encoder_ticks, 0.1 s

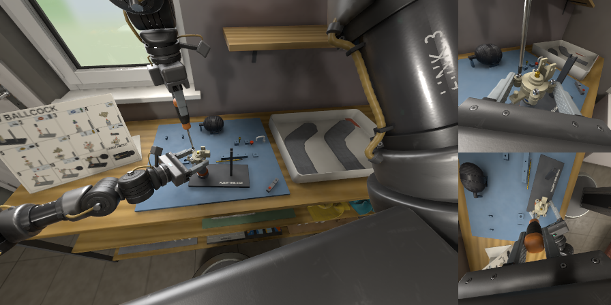R joints 137 -8 -122 77 -65 54 70, 517 4 1155, -2 -2 -100, -97 -22 2, 28. L joints 60 39 -90 125 2 -26 -117, 488 -10 966, 46 -86 -22, -88 -47 0, 72. Torso joints 705. Base. Head -16 50. Camera 124 -21 1397, 62 -18 -76, -28 -96 0
3601,1954,664,2921,1309,2663,2848,28,2733,2494,1029,3466,2071,1752,720,72,705,0,0,2048,1865,2612

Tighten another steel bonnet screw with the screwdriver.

3633,1950,610,2953,1417,2683,2590,0,2734,2494,1028,3463,2068,1751,722,62,705,0,0,2048,1866,2612
